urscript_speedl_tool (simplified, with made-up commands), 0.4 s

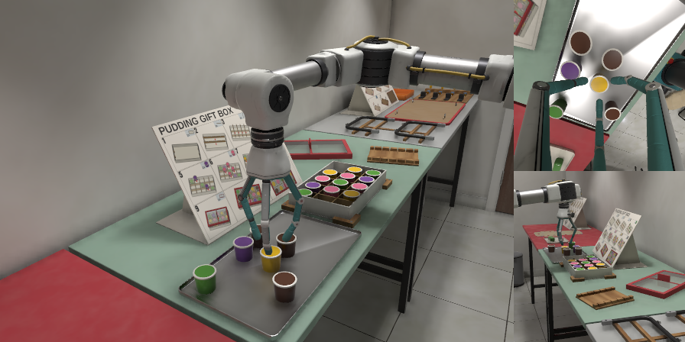R 11 412 663, 0 100 0, 78 0 -63, 52, tips 0 -32 199, 28 16 199, -28 16 200. Base. Camera 482, -1 37 93, 100 4 0

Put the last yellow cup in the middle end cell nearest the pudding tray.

speedl(in_tool([0.000, -0.001, 0.060, 0.00, 0.00, 0.00]), a=5)
rq_move(179)
set_thumb([0.000, 0.000, 0.000])
set_index([0.000, 0.000, 0.000])
set_middle([0.000, 0.000, 0.000])
set_base([0.000, 0.000, 0.000])
